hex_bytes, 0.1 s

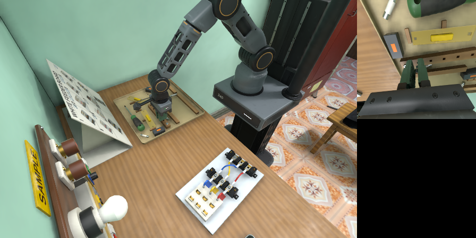R -75 630 626, 0 100 0, -56 0 83, 10. Base. Camera 1484, 0 72 70, 100 0 0

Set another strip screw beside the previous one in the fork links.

7C674778D800800800EAD800800800
